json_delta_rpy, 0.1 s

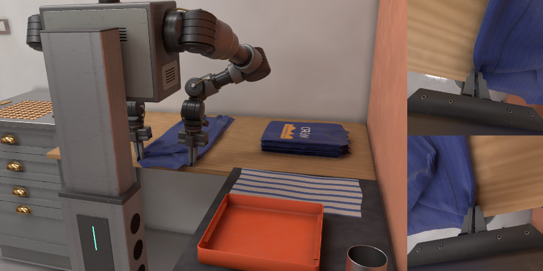R 333 -127 16, 0 6 -100, -3 -100 -6, 4. L 333 101 16, 0 -6 -100, 5 -100 6, 5. Base. Camera -1036 -642 628, 89 30 -33, 31 -95 -4

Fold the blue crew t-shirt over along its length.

{"right": {"position": {"x": 0.5, "y": -0.2, "z": 3.0}, "rotation": {"roll": 0.0, "pitch": -0.1, "yaw": -1.0}, "grip": 0.00}, "left": {"position": {"x": 0.2, "y": 0.3, "z": 3.0}, "rotation": {"roll": 0.0, "pitch": -0.1, "yaw": 1.0}, "grip": 0.06}}
